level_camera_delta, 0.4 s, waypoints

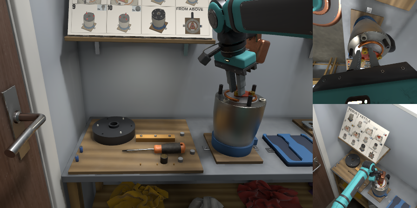R 245 223 626, 30 94 15, -47 0 89, 23. Base. Camera 451, 1 41 91, 100 -3 0

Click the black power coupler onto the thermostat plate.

R477491491498495504500
